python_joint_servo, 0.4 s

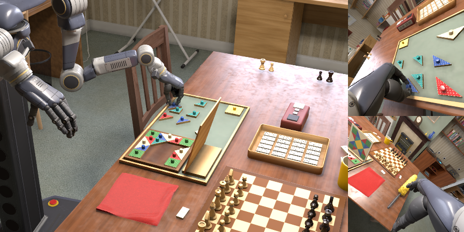R joints 96 67 -38 111 81 -108 -1, 324 -449 362, 0 0 -100, 100 0 0, 96, tips 15 -12 123, 21 106 124, 4 106 125, -13 107 122, -28 104 102. L joints -19 1 40 102 -1 -66 2, 449 330 33, 0 0 -100, -93 -37 0, 2, tips 15 -34 125, 16 -58 126, 7 -43 74, -10 -40 66, -22 -38 59. Torso joints 585. Base. Camera 873 -1413 1024, -20 84 -51, 97 25 2
right.servo_j([1.682, 1.169, -0.671, 1.940, 1.410, -1.876, -0.019])
right.gripper.move(0.096)
right.move_thumb(0.015, -0.012, 0.123)
right.move_index(0.021, 0.106, 0.124)
right.move_middle(0.004, 0.106, 0.125)
right.move_ring(-0.013, 0.107, 0.122)
right.move_little(-0.028, 0.104, 0.102)
left.servo_j([-0.339, 0.022, 0.696, 1.775, -0.026, -1.145, 0.026])
left.gripper.move(0.002)
left.move_thumb(0.015, -0.034, 0.125)
left.move_index(0.016, -0.058, 0.126)
left.move_middle(0.007, -0.043, 0.074)
left.move_ring(-0.010, -0.040, 0.066)
left.move_little(-0.022, -0.038, 0.059)
torso.move(0.585)
base.move(0.000, 0.000, 0.000)

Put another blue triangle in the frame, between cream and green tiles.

left.servo_j([-0.337, 0.026, 0.697, 1.784, -0.027, -1.158, 0.023])
left.gripper.move(0.000)
left.move_thumb(0.016, -0.041, 0.122)
left.move_index(0.017, -0.052, 0.123)
left.move_middle(0.007, -0.043, 0.070)
left.move_ring(-0.010, -0.040, 0.061)
left.move_little(-0.021, -0.040, 0.056)
